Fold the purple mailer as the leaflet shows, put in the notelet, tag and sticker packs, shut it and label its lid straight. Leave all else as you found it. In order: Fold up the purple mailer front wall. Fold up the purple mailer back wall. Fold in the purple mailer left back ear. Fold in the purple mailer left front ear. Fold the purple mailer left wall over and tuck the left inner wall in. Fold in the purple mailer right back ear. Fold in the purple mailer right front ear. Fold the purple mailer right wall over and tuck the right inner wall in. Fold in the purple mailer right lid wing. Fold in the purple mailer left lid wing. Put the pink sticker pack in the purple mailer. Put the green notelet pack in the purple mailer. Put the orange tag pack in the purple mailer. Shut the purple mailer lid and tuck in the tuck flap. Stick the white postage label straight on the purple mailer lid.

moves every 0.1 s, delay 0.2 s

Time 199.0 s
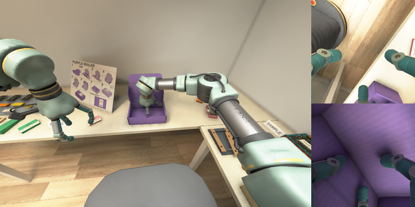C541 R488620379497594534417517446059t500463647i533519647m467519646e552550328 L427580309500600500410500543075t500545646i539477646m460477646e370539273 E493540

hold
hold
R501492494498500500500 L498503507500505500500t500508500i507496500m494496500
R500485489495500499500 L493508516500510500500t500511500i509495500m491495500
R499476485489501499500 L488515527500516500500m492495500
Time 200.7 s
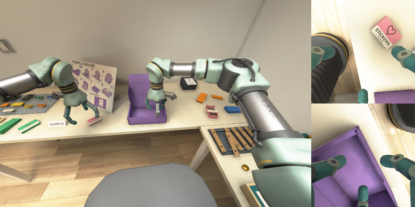C541 R507602352500600500420500440059t500462647i533519647m467519646e572536325 L410600345501600499462501592096t500556646i548472647m452472647e376544283 E493540

R564488460500490500500 L486535530501519501500
R563488460500490499500 L490536520
R563487459500489499500 L495533511501507500500
R561488460499490499500 L498522504
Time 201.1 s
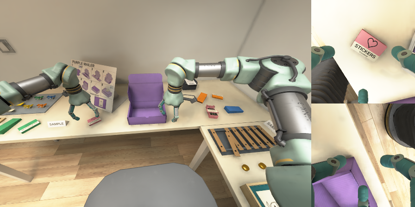C541 R526598340500600501427500431059t500462647i533519647m467519646e593533316 L405610355500600499482501598096t500556646i548472647m452472647e381549289 E493540

R559489462499490500500
R549491468499492500500
R538492475499494500500
R523494484
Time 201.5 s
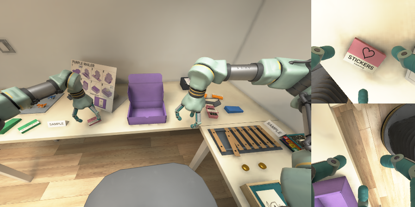C541 R544595329500600500435500424059t500462647i533519647m467519646e611532305 L404616357500600500485500599096t500556646i548472647m452472647e381552290 E493540

R511497492500498500500
R504498496
hold
hold
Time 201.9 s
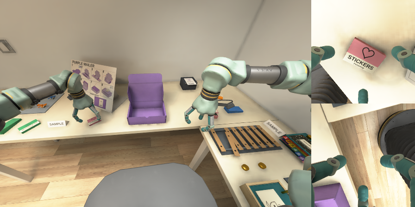C541 R550594325500600500438500422059t500462647i533519647m467519646e616532300 L404616357500600500485500599096t500556646i548472647m452472647e381552290 E493540

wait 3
R499499500 L499498499
hold
hold
L499499498
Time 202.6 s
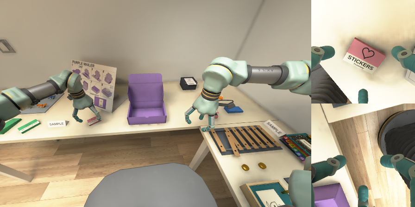C541 R550594325500600500438500422059t500462647i533519647m467519646e616532300 L404616357500600500485500599096t500556646i548472647m452472647e381552290 E493540

hold
hold
hold
L500505498500502500500t500494500i496502500m504502500
L500512497500504500500t500487500i489506500m510506500
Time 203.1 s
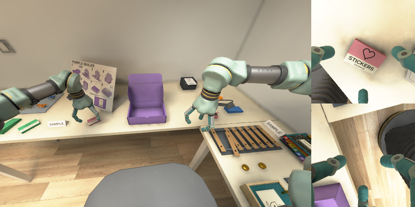C541 R550594325500600500438500422059t500462647i533519647m467519646e616532300 L403616357500600500485500599096t500556646i548472647m452472647e381552290 E493540

L500522496t500487500m510506500
L500527497t500488500i490506500m510506500
L500522497t500489500i490506500m510506500
Lt500489500i490506500m510506500
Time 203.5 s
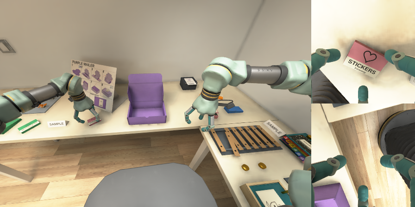C541 R550594325500600500438500422059t500462647i533519647m467519646e616532300 L403622356500600500488500599071t500542646i538478647m462478647e381555289 E493540

Lt500492500i490506500m510506500
Lt500503500i489506500m501500500
Lt500497499i497502499m504502499
Lt500493498i494503497m508505497
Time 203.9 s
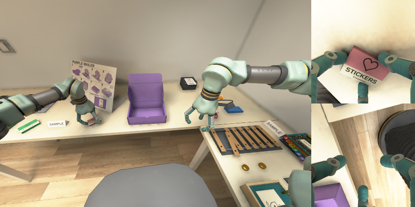C541 R550594325500600500438500422059t500462647i533519647m467519646e616532300 L403625356500600500488500599056t500536647i530483647m468481647e381557289 E493540

Lt500490498i498501498m509506497
Lt500490498i496503498m508507497
L500495499t500491498m508508498
L500487499t500493499m507509498
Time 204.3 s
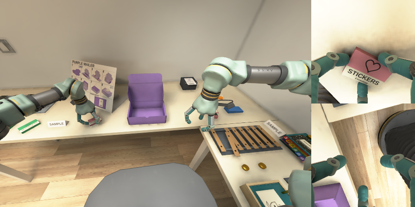C541 R550594325500600500438500422059t500462647i533519647m467519646e616532300 L403625356500600500488500599052t500534646i528484646m470481646e381557289 E493540

L500476499t500493498
L501466499
L505457499500498500500
L512449499500493500500
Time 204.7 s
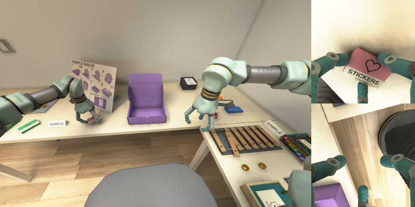C541 R550594325500600500438500422059t500462647i533519647m467519646e616532300 L403620356500600500488500599052t500535647i527484646m469482647e380554289 E493540

L523452499500487500500
L533463499500481500500t500492498m507509497
L540478499499477500500
L542489499499475500500
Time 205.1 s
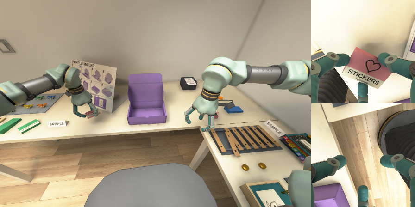C541 R550594325500600500438500422059t500462647i533519647m467519646e616532300 L409606356500600500477500597052t500535647i527484646m469482647e382547290 E493540

L543495499500474500500i497502500
L543498499500474500500
L544498499500474500500
L544498499500473500500
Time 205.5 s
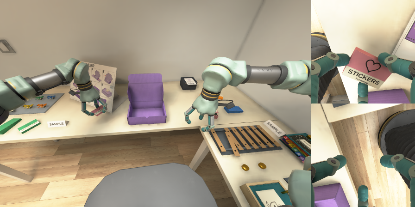C541 R550594325500600500438500422059t500462647i533519647m467519646e616532300 L422603356500600500452500588052t500535647i527484646m469482646e387546294 E493540

L544498499500473500500
L545499499500473500500
L548499499500474500500
L555499500500474500500
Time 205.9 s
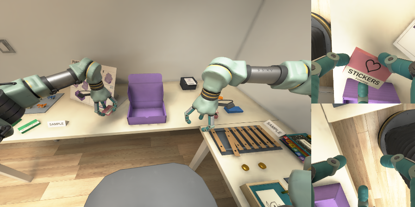C541 R550594325500600500438500422059t500462647i533519647m467519646e616532300 L435603356500600500429500570052t500535647i527484646m469482646e393548300 E493540

L563499501501477500500i498503499
L570499502501481500500
L574500503500488499500
L577500504500493499500
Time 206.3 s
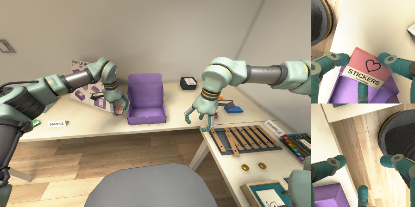C541 R550594325500600500438500422059t500462647i533519647m467519646e616532300 L453603357500600500414500550052t500535647i528484646m469482646e404549306 E493540

L573501512
L567503525
L554508535
L539517538
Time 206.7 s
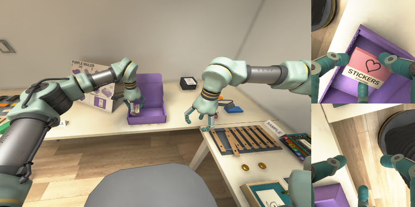C541 R550594325500600500438500422059t500462647i533519647m467519646e615532300 L476604360500600499411500545052t500535647i528484646m469482646e423550314 E493540

L524527532
L511536520
L503539509
L499536502
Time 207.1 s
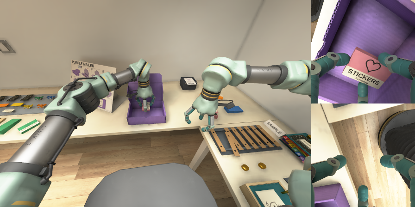C541 R549594325500600500438500422059t500462647i533519647m467519646e615532300 L487611371500600499411501545052t500535647i528484646m469482646e441553316 E493540

L499530499
L499523498
L500515498
L499508498
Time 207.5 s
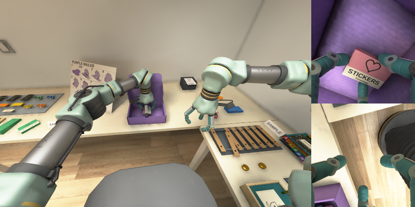C541 R549594325500600500438500422059t500462647i533519647m467519646e615532300 L487622372500600500411501545052t500535647i528484646m469482646e443560316 E493540

L499503499
hold
hold
hold
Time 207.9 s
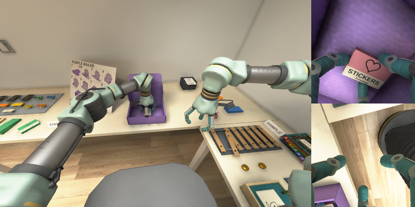C541 R550594325500600500438500422059t500462647i533519647m467519646e615532300 L487624372500600500411500545052t500535647i528484646m469482646e443562316 E493540

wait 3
L498500498
hold
hold
Li499502500
hold
hold
Lt500496499i499501500m503505499
Lt500501500i499500500m500501500
Lt500502500i501499500m499499500
Lt500503500i502499500m498499500
Lt500504500i504498500m497499500
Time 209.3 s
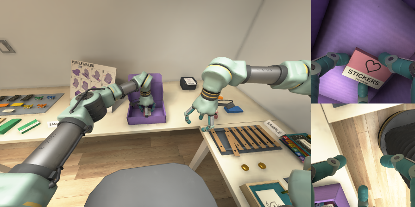C541 R549594325500600500438500422059t500462647i533519647m467519646e615532300 L487624372500600500411500545054t500536647i528484647m468481647e442562316 E493540

Lt500505500i508496500m495498500
Li508495500m494498500
Lt500502500i508495500m494498500
Li506496500m496498500
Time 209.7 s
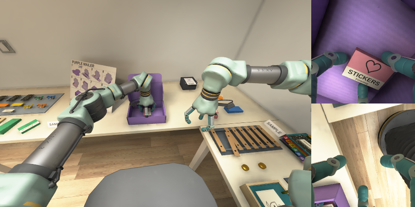C541 R549594325500600500438500422059t500462647i533519647m467519646e615532300 L487625372500600500411501545064t500541647i534481646m465479646e442562316 E493540

hold
hold
hold
L499495498i500500501
L499488498i499500500
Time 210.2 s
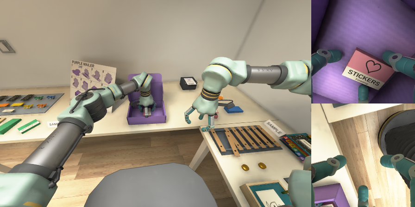C541 R550594325500600500438500422059t500462647i533519647m467519646e615532300 L487625372500600500411501545071t500541647i539477646m461478646e442562316 E493540

L499480499i498501500m502501500
L499472499i497502500m503501500
L499464497
L498455495m502501500e499477500
